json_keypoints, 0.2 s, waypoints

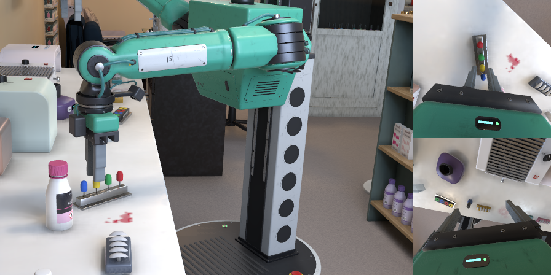R 472 -333 1060, 0 0 -100, 0 -100 0, 110. L 711 470 842, 0 0 -100, 1 100 0, 25. Base. Camera 1091 1423 1218, -53 -80 -28, -84 54 5
{"right": {"points": [471.9, -333.4, 1180.0, 471.6, -268.3, 1060.0, 471.6, -398.3, 1060.0]}, "left": {"points": [711.5, 470.5, 962.1, 711.7, 492.8, 842.0, 711.1, 447.4, 842.2]}, "base": [0.0, 0.0, 0.000]}

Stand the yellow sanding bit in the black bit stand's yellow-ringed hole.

{"right": {"points": [471.6, -333.5, 1180.1, 471.4, -268.4, 1060.1, 471.4, -398.4, 1060.1]}, "left": {"points": [711.0, 470.7, 946.2, 711.4, 493.0, 826.2, 710.8, 447.6, 826.3]}}
